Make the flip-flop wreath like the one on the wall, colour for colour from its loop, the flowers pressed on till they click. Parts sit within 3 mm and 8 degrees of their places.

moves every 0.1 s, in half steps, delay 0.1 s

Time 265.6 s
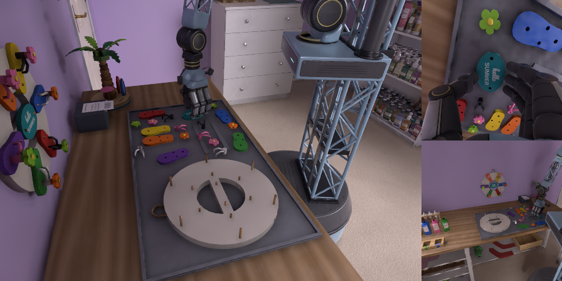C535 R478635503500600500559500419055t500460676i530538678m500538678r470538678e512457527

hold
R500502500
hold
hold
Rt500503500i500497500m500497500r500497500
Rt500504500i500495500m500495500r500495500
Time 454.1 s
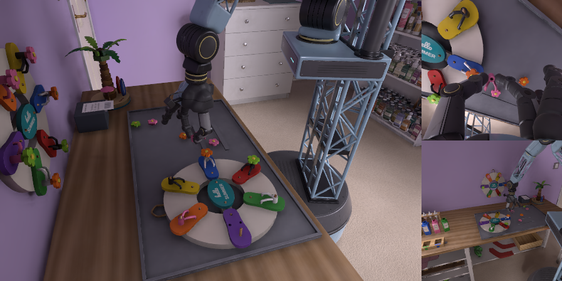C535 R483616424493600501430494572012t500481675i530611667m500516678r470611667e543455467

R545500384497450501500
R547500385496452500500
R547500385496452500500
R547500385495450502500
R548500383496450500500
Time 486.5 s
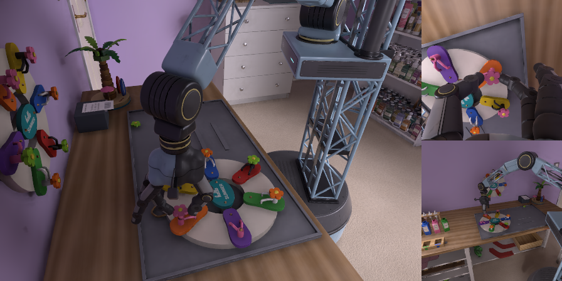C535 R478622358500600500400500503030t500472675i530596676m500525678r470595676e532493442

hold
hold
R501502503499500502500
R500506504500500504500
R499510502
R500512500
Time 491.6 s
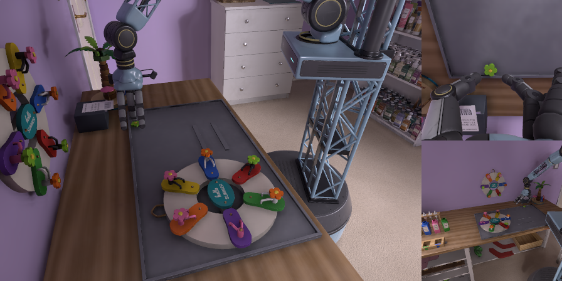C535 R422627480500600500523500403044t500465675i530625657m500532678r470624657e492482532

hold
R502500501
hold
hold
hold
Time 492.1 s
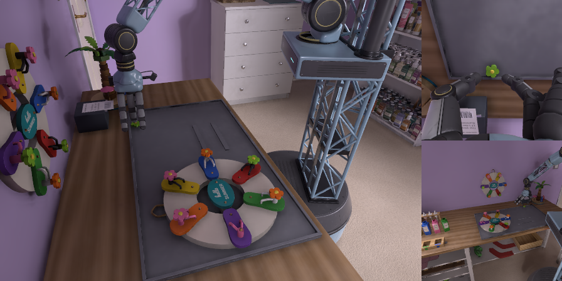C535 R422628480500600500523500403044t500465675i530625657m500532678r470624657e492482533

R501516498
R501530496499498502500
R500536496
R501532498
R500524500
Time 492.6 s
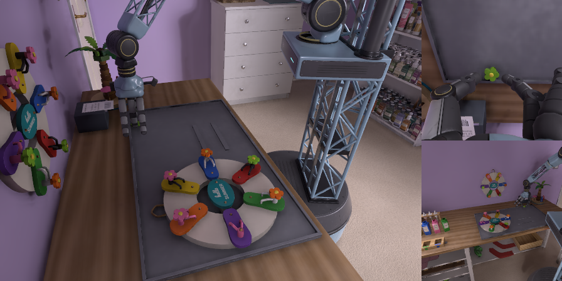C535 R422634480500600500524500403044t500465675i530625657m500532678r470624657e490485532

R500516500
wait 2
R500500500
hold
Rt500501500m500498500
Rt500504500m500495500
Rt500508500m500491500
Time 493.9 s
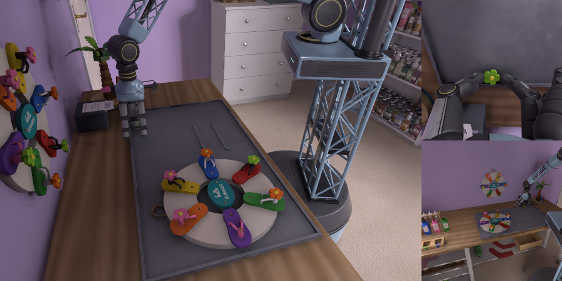C535 R422637480499600500524500403032t500471676i530624657m500527679r470624657e489488531

Rt500510497i500493506r500493506
Rt500512496i500492506m500482494r500492506
R500498500i500492506r500492506
R501492498i500492506r500492506
R503482497i500492505r500492505
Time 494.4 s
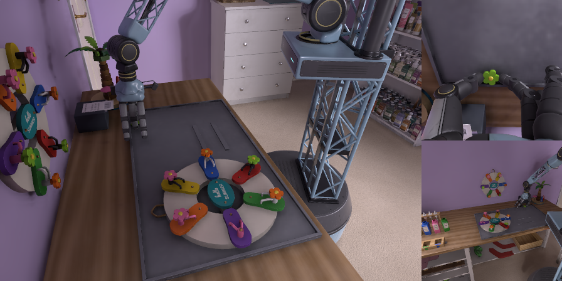C535 R422637480499600500524500403030t500471675i530613667m500524677r470613667e489488531

R511468489i500492505r500492505
R518458475r500493504
R531452454i500494503r500493504
R544454438
R555458420i500496502r500496502
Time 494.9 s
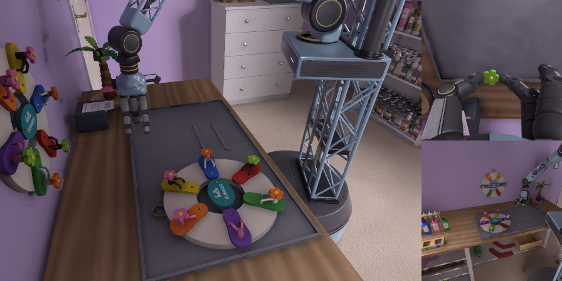C535 R427627472499600500524500403030t500471675i530602673m500524678r470602673e493481529

R563464409i500495502r500497501
R569476400501498498500
R571484399i500496502r500497501
R571492399i500497501r500497501
R570496398
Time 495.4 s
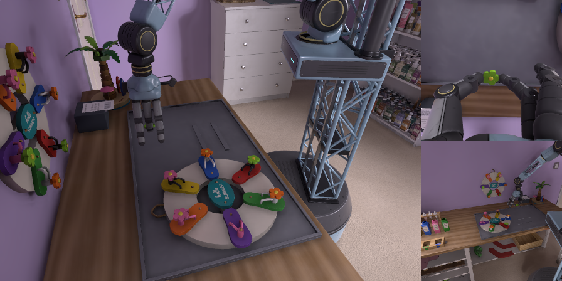C535 R445620447500600500525500403030t500471675i530596676m500524678r470597675e500473514

R570498398500498500500
R571500399
R571500399498498499500
R571500399
R570500398
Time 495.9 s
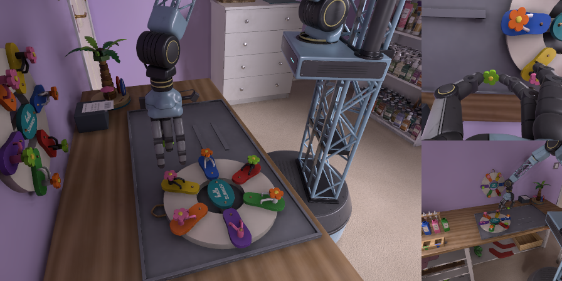C535 R464620420500600500526500403030t500471675i530594676m500524678r470595676e506472495

R570500396e521512435
R570500398500498500500e523516436
R571500399e526516433
R572500397
R571498399
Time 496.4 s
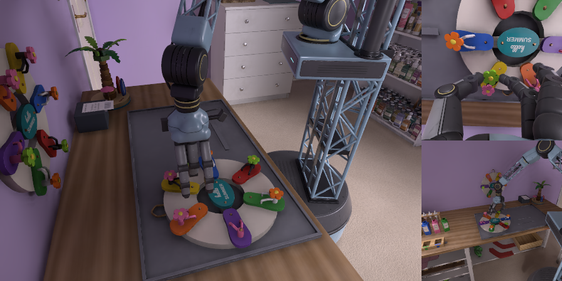C535 R483620392500600501527501404030t500471675i530594676m500524678r470595676e513475477

R570500398497498501500
R570500398
R569500400
R567498406
R560500418498498499500
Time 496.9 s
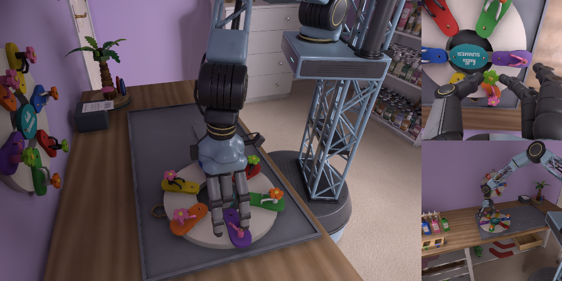C535 R502620365500600500528500404030t500471675i530594676m500524678r470595676e522482458

R548502431
R535506449
R527506463
R516504481
R505502491
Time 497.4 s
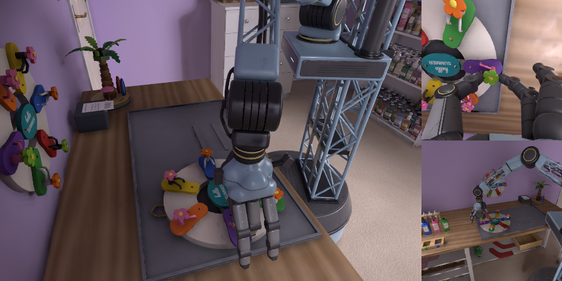C535 R513621350500600500529500404030t500471675i530594676m500524678r470595676e529489447

hold
Rm500483495
R499498502500500500500
hold
hold
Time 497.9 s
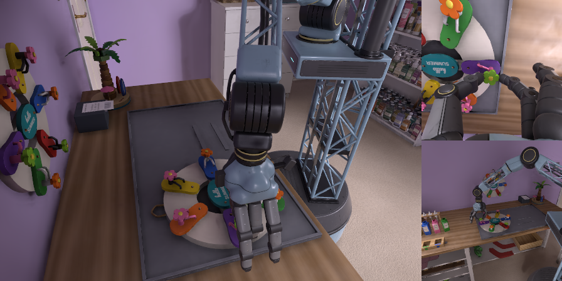C535 R513622349500600500529500404030t500471675i530594676m500525678r470595676e529489446

hold
R502504501502500501500
R501508503501502503500
R502512501
R500512500
R500516500
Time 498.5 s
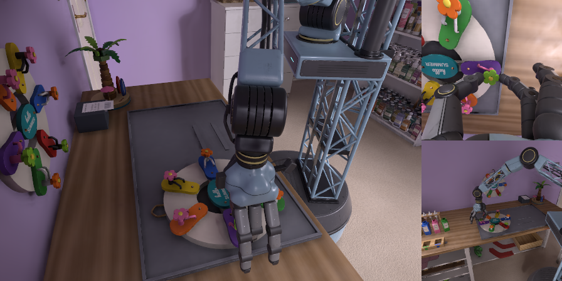C535 R513623350499600500528501404030t500471675i530594676m500525678r470595676e530490445

R499520502
R501516503
R501510503
R500510500
hold
hold
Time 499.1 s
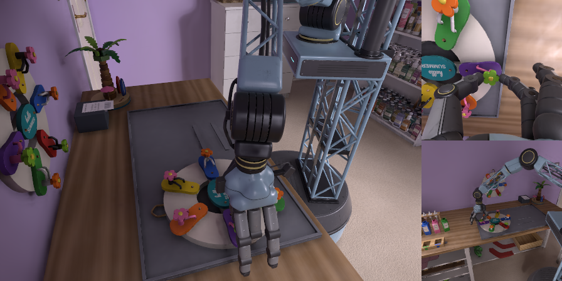C535 R513626350499600500528500404030t500471675i530594676m500525678r470595676e529492444

R499506502t500506499m500491498
R501502503t500501500m500500501
Rt500499500m500501500
R500502500
Rt500499500
Rt500499500m500500499
Rt500495500m500504500
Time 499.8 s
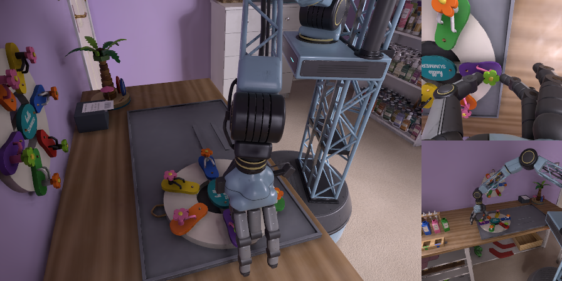C535 R513626350499600500528501404034t500470675i530594676m500527678r470595676e529492444

Rt500495500m500505500
Ri500504498r500504498
R500496500t500499500i500515492r500515492
R501492503t500496500i500517491m500505500r500520488
R501484503t500493500i500521487m500508500r500519488
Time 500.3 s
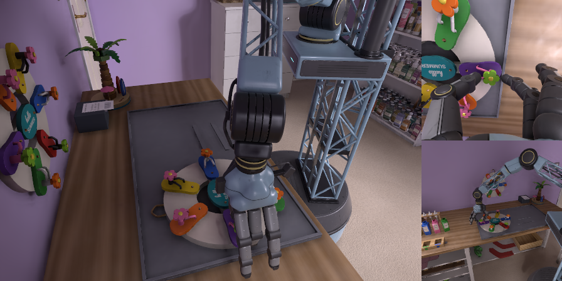C535 R513626349499600500528501404043t500465675i530603672m500532678r470604672e529492444

R501470503t500490500i500517488m500510500r500515489
R502456505t500488500i500512491m500511500
R504440512t500487500i500507495m500511500r500507495
R505428519m500509500
R508420533i500501499e503442542
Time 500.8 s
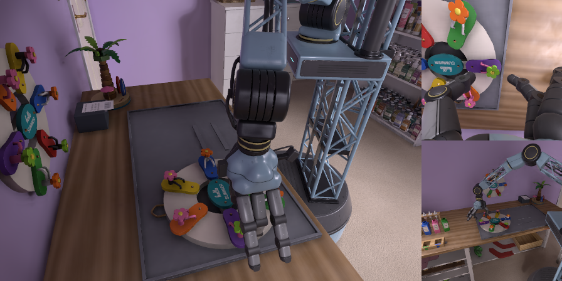C535 R514615351499600500528500404072t500451676i530624657m500546678r470624658e531485448

R513418548503500499500t500498500
R517424560
R519436567i500503497
R521458568i500503497
R517474562
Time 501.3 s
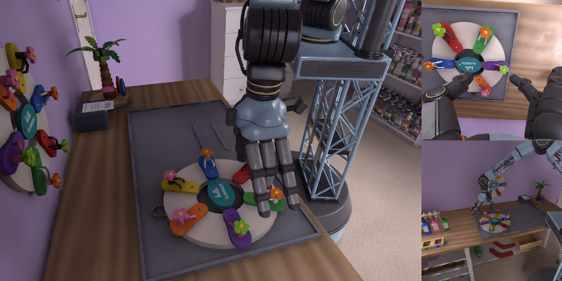C535 R518596366498600500528501404079t500448676i530623659m500550678r470625657e533467461

R515488549
R510496536
R507500522
R503500510
hold
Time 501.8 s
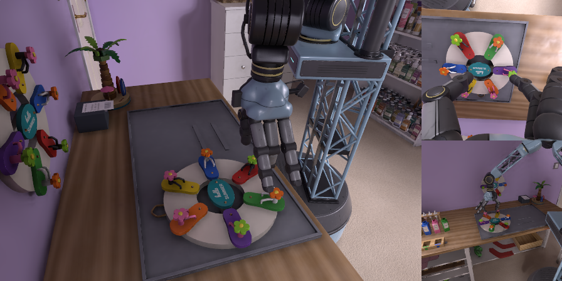C535 R521593376499600501528501404079t500448676i530622659m500550678r470624657e536458470

hold
hold
hold
hold
hold
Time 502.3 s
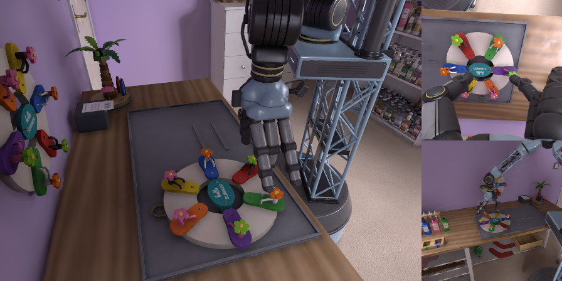C535 R521593376499600501528501404079t500448676i530622659m500550678r470624657e536458470

hold
hold
hold
hold
hold
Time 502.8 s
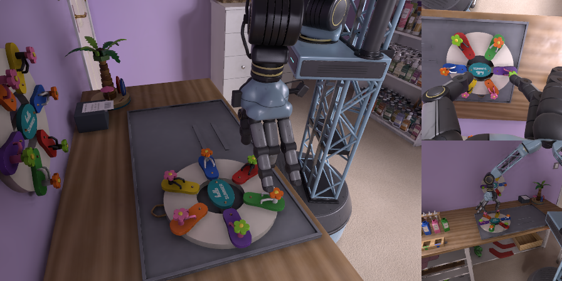C535 R521593376499600501528501404079t500448676i530622659m500550678r470624657e536458470

done
